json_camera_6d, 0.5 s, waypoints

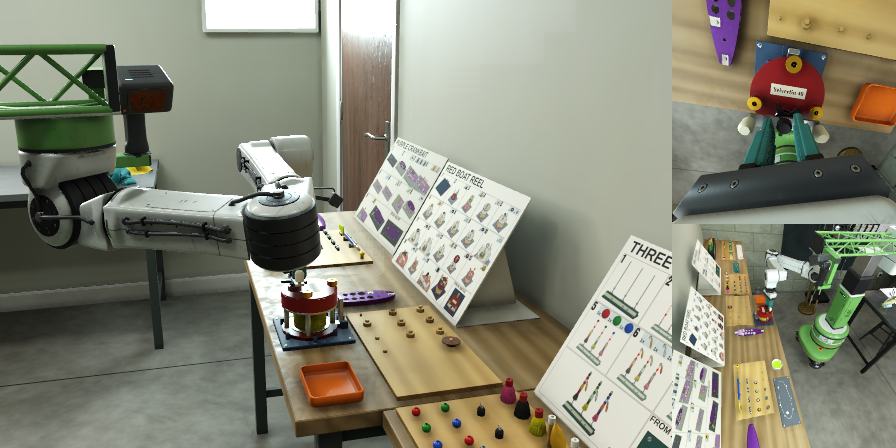R -82 89 1251, 0 96 27, 55 23 -80, 28. Base. Camera 564, -1 -96 -27
{"arm": {"position": [-0.082, 0.089, 1.251], "rotation": [0.836, -0.151, 0.528, 0.549, 0.226, -0.804], "gripper": 0.028}, "base": [0.000, 0.000, 0.000]}

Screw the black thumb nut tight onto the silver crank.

{"arm": {"position": [-0.081, 0.089, 1.251], "rotation": [0.826, -0.155, 0.541, 0.563, 0.223, -0.796], "gripper": 0.000}, "base": [0.000, 0.000, 0.000]}
